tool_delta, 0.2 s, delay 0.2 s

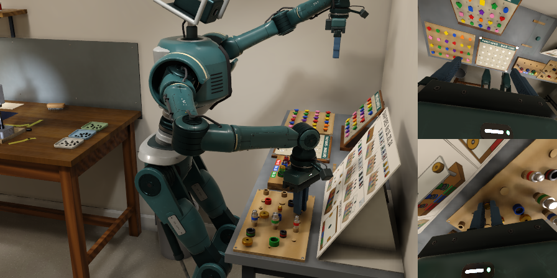R 244 635 1135, 0 100 0, -70 0 -72, 14. L 455 312 1693, 0 100 0, -26 0 -97, 110. Base. Camera 655, 0 36 93, 100 1 0

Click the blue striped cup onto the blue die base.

R470471452500500500495 B500500500
